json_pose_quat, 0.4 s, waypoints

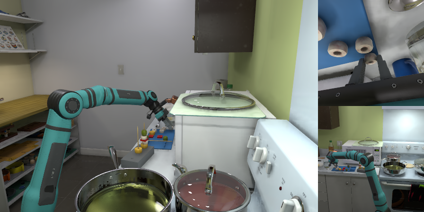R 648 586 32, 61 -9 -79, 15 99 0, 29. Base. Camera 642 -783 491, -5 97 -23, 100 5 -2
{"arm": {"position": [0.648, 0.586, 0.032], "rotation": [0.323, 0.069, 0.944, -0.025], "gripper": 0.029}, "base": [0.000, 0.000, 0.000]}

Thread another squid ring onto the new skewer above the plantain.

{"arm": {"position": [0.631, 0.541, 0.085], "rotation": [0.324, 0.067, 0.944, -0.020], "gripper": 0.028}}
